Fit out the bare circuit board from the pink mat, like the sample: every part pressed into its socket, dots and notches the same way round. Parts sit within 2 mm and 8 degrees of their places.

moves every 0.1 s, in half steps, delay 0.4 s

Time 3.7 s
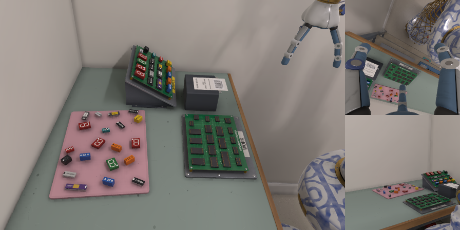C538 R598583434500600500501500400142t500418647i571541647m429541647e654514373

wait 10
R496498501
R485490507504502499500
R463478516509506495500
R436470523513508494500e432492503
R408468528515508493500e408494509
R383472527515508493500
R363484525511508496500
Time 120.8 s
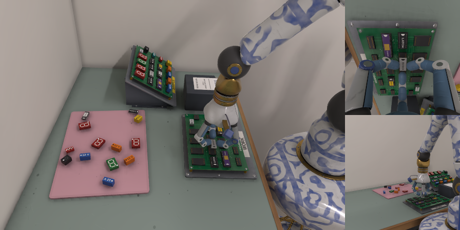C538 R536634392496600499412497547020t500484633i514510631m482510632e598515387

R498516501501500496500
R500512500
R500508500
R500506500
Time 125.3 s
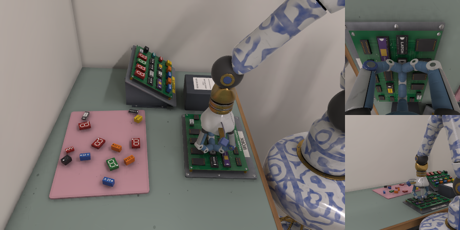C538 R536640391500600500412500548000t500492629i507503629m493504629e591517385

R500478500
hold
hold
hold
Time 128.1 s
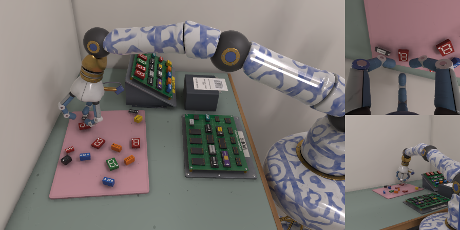C538 R439636411470595492490489401033t500475632i521512633m479512633e539571405

R496510493
R499514498
R500518500
R500522500
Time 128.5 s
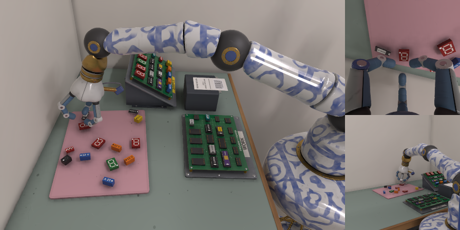C538 R439636411470595492490489401033t500475632i521512633m479512633e539571405

R500520500
R501514502
R500508500
hold
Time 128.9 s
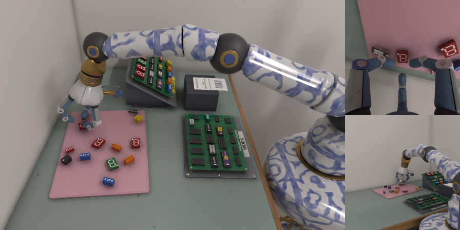C538 R438639410469595492490489401033t500475632i521512633m479512633e538572405

hold
hold
Rt500501502i499499501
hold
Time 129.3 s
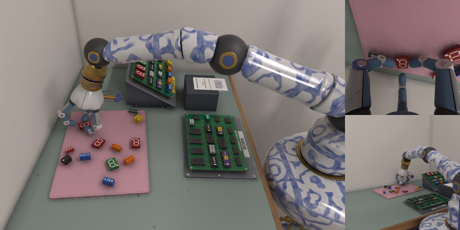C538 R438643410470595492490489401033t500475632i521512633m479512633e538573405

Rt500503500i497498498
Rt500504498i497498498
Rt500504498i497498498
Rt500504498i497499498
Rt500504498i497498498
Rt500504499
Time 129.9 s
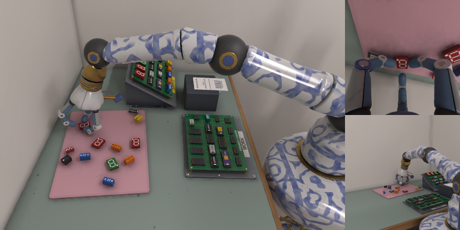C538 R438643410470595492490489401030t500477633i519511632m479512633e538573405

hold
hold
R500494500
R500486500
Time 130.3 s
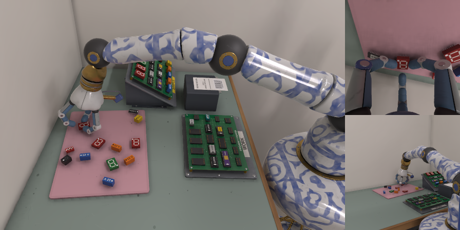C538 R438643410470595492490489401029t500479632i518512632m479512633e538573405

R500470500
R502460499
R502470499
hold
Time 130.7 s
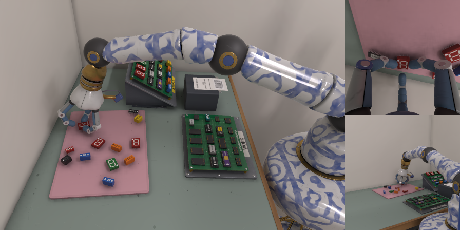C538 R438642410470595492490489401028t500480633i518512632m479512633e538573405

hold
hold
R515494499500506500500
R530488496500516500500
